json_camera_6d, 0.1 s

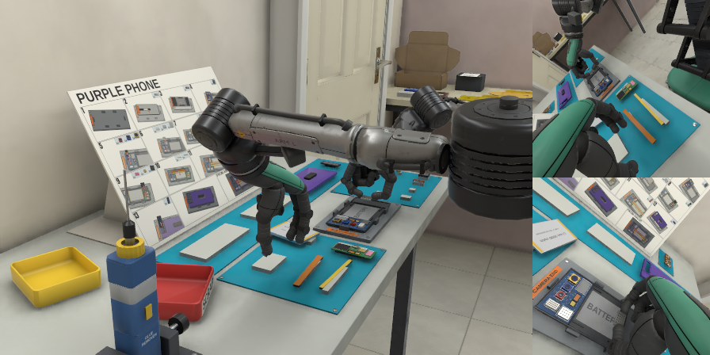R 202 44 1080, -1 95 31, -87 -16 47, 8, tips 18 30 107, 18 62 108, 6 43 69, -10 41 61, -22 40 55. L 23 92 797, -1 95 31, -66 23 -71, 49, tips 15 -15 124, 23 -79 125, 6 -79 125, -10 -40 66, -22 -39 60. Base. Camera 1263, 1 -95 -31
{"right": {"position": [0.202, 0.044, 1.080], "rotation": [-0.500, 0.263, -0.825, -0.866, -0.158, 0.475], "gripper": 0.008, "thumb": [0.018, 0.030, 0.107], "index": [0.018, 0.062, 0.108], "middle": [0.006, 0.043, 0.069], "ring": [-0.010, 0.041, 0.061], "little": [-0.022, 0.040, 0.055]}, "left": {"position": [0.023, 0.092, 0.797], "rotation": [0.747, 0.217, -0.628, -0.664, 0.228, -0.712], "gripper": 0.049, "thumb": [0.015, -0.015, 0.124], "index": [0.023, -0.079, 0.125], "middle": [0.006, -0.079, 0.125], "ring": [-0.010, -0.040, 0.066], "little": [-0.022, -0.039, 0.060]}, "base": [0.000, 0.000, 0.000]}

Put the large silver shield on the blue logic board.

{"right": {"position": [0.167, 0.058, 1.054], "rotation": [-0.508, 0.264, -0.820, -0.861, -0.171, 0.478], "gripper": 0.004, "thumb": [0.018, 0.032, 0.106], "index": [0.019, 0.059, 0.107], "middle": [0.006, 0.043, 0.069], "ring": [-0.010, 0.041, 0.062], "little": [-0.021, 0.040, 0.055]}, "left": {"position": [0.023, 0.093, 0.797], "rotation": [0.748, 0.217, -0.628, -0.664, 0.229, -0.712], "gripper": 0.049, "thumb": [0.015, -0.014, 0.124], "index": [0.023, -0.079, 0.125], "middle": [0.006, -0.079, 0.125], "ring": [-0.010, -0.040, 0.066], "little": [-0.021, -0.039, 0.060]}, "base": [0.000, 0.000, 0.000]}
